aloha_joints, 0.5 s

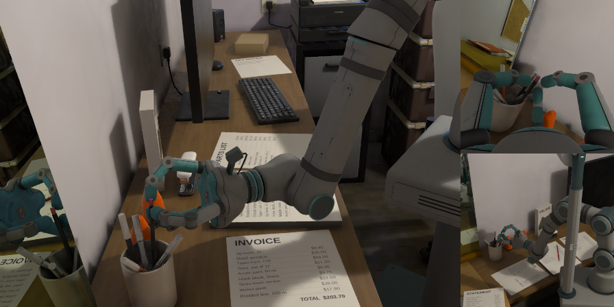R joints -60 13 61 84 -4 -74 97, 416 585 163, 44 89 9, 90 -43 -10, 19, tips 0 -23 160, 15 10 161, -14 10 161. Camera -105 968 590, 58 -67 -47, -78 -63 -5
[-1.045, 0.231, 1.067, 1.462, -0.074, -1.285, 1.701, 0.10, 0.000, -0.023, 0.160, 0.015, 0.010, 0.161, -0.014, 0.010, 0.161]

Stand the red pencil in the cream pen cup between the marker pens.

[-1.036, 0.083, 1.036, 1.579, -0.065, -1.216, 1.704, 0.23, 0.000, -0.031, 0.161, 0.027, 0.015, 0.161, -0.026, 0.015, 0.161]
